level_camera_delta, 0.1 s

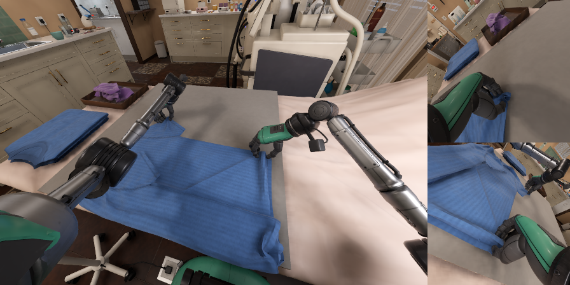R 157 417 317, -1 100 0, -96 -1 29, 24, tips 15 30 123, 21 68 124, 4 70 124, -13 67 122, -28 69 109. L -250 417 563, -1 100 6, 95 3 -30, 20, tips 16 -34 123, 21 -66 124, 4 -71 125, -12 -68 122, -28 -70 109. Base. Head 15 35. Camera 1215, -4 73 68, 100 6 0

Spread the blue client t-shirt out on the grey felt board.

R500505500500500500489t501507498i500497500m500498500r500500500l500499500 L500503500500500500495t500498500i500501500m500502500r500503500l500504500 B500500500
